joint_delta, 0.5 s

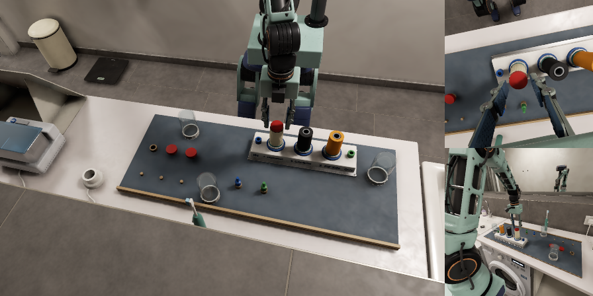R joints 23 17 34 110 -12 56 15, 464 44 172, 1 0 -100, -2 100 0, 47. Torso joints 418. Base. Camera 1085 81 914, -55 -19 -81, -20 97 -9

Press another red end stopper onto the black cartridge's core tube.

R571503469469512523387505 B500500500
